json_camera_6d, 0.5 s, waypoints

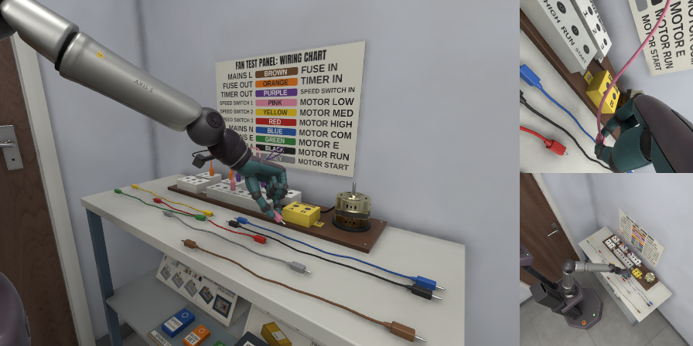R 33 87 584, 35 93 -11, 67 -17 72, 2, tips 15 35 124, 17 57 126, 6 46 63, -10 43 55, -22 42 51. Base. Camera 302, 0 -97 -25
{"arm": {"position": [0.033, 0.087, 0.584], "rotation": [-0.652, 0.325, 0.685, 0.671, -0.173, 0.721], "gripper": 0.002, "thumb": [0.015, 0.035, 0.124], "index": [0.017, 0.057, 0.126], "middle": [0.006, 0.046, 0.063], "ring": [-0.010, 0.043, 0.055], "little": [-0.022, 0.042, 0.051]}, "base": [0.000, 0.000, 0.000]}

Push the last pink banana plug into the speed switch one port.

{"arm": {"position": [0.032, 0.019, 0.661], "rotation": [-0.770, -0.298, 0.564, 0.628, -0.194, 0.754], "gripper": 0.000, "thumb": [0.017, 0.047, 0.120], "index": [0.018, 0.045, 0.121], "middle": [0.006, 0.045, 0.063], "ring": [-0.011, 0.044, 0.055], "little": [-0.022, 0.042, 0.050]}, "base": [0.000, 0.000, 0.000]}
